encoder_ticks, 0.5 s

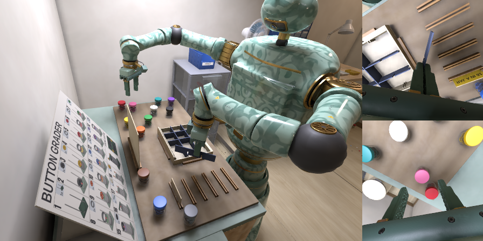R joints 113 61 -109 89 -114 100 -136, 515 -401 131, 0 0 -100, 76 65 0, 58. L joints 99 26 -96 112 120 -102 74, 414 68 96, 0 0 -100, 69 72 0, 2. Torso joints 305. Base. Camera 729 470 552, -42 -72 -55, -89 45 9
3333,2744,804,3062,752,3191,506,58,3179,2342,951,3326,3411,893,2892,2,305,0,0,2048

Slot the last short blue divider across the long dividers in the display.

3335,2745,805,3062,752,3192,505,58,3221,2191,899,3275,3410,972,3317,4,304,0,0,2048
